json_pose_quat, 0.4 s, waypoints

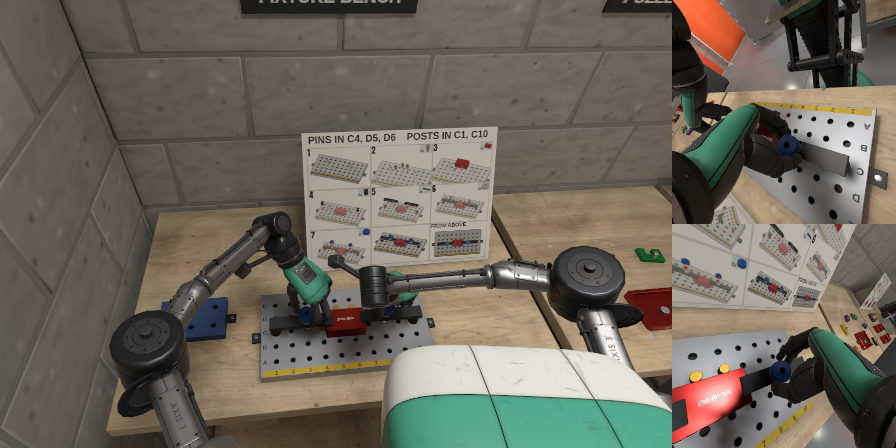R 487 -38 92, 0 -1 -100, 70 -71 1, 34, tips 13 20 125, 24 68 125, 6 70 125, -10 42 56, -22 42 51. L 483 140 92, 1 -1 -100, 71 71 0, 32, tips 23 -23 125, 24 -70 125, 6 -70 125, -10 -44 56, -22 -42 51. Base. Camera -23 166 888, 69 -11 -71, -11 -99 4
{"right": {"position": [0.487, -0.038, 0.092], "rotation": [0.003, 0.925, 0.380, 0.000], "gripper": 0.034, "thumb": [0.013, 0.020, 0.125], "index": [0.024, 0.068, 0.125], "middle": [0.006, 0.070, 0.125], "ring": [-0.010, 0.042, 0.056], "little": [-0.022, 0.042, 0.051]}, "left": {"position": [0.483, 0.140, 0.092], "rotation": [0.006, 0.382, 0.924, 0.000], "gripper": 0.032, "thumb": [0.023, -0.023, 0.125], "index": [0.024, -0.070, 0.125], "middle": [0.006, -0.070, 0.125], "ring": [-0.010, -0.044, 0.056], "little": [-0.022, -0.042, 0.051]}, "base": [0.000, 0.000, 0.000]}

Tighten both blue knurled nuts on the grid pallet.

{"right": {"position": [0.486, -0.039, 0.094], "rotation": [0.004, 0.835, 0.550, 0.000], "gripper": 0.041, "thumb": [0.014, 0.018, 0.125], "index": [0.024, 0.074, 0.125], "middle": [0.006, 0.074, 0.125], "ring": [-0.010, 0.040, 0.062], "little": [-0.022, 0.041, 0.055]}, "left": {"position": [0.483, 0.141, 0.092], "rotation": [0.007, 0.198, 0.980, 0.000], "gripper": 0.036, "thumb": [0.022, -0.021, 0.125], "index": [0.024, -0.072, 0.125], "middle": [0.006, -0.072, 0.125], "ring": [-0.010, -0.043, 0.056], "little": [-0.021, -0.041, 0.051]}}
